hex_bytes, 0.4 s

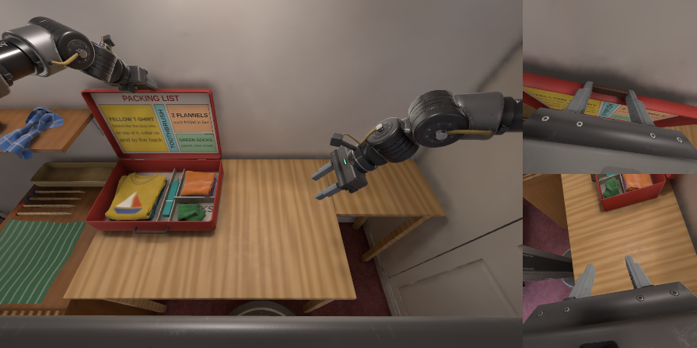R 158 470 326, -58 82 1, 1 0 100, 55. L -407 374 681, 0 70 72, 100 0 0, 60. Base. Head 0 52. Camera 770, 0 79 62, 100 0 0

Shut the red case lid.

80080080080080080080B7B67FE770800800800828800800800800800
